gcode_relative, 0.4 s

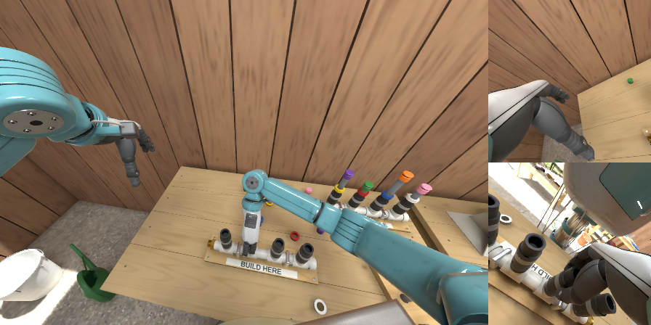R 336 -78 127, 0 0 -100, -92 40 0, 35, tips 15 21 124, 22 71 126, 4 70 125. L 441 172 439, 0 0 -100, -100 0 0, 96, tips 15 12 123, 21 -106 124, 4 -106 125. Base. Camera 122 -14 701, 72 -13 -68, -17 -98 0

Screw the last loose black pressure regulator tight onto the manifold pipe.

T1 G91 G1 X-1.4 Y0.9 Z0.4 A0.1 B0.1 C-35.4 S18.8
T1 M100 (thumb) 0.4 8.6 -1.3
T1 M100 (index) -0.8 -3.4 -1.1
T1 M100 (middle) 0.1 -0.5 -0.6
